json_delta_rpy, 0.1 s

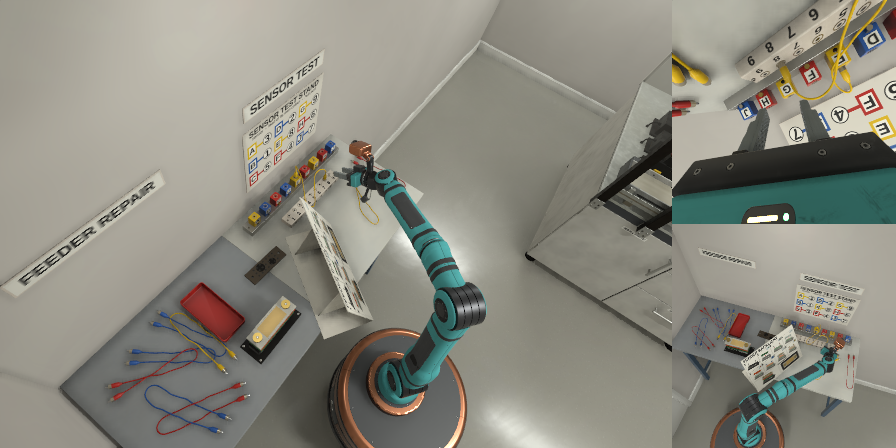R 769 -359 108, 88 4 -47, 11 96 27, 44. Camera 302 538 1339, 22 -48 -85, -77 -62 15

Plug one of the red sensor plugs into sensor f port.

{"arm": {"position": {"x": -0.4, "y": -6.4, "z": -0.4}, "rotation": {"roll": 4.8, "pitch": 1.3, "yaw": -2.5}}}
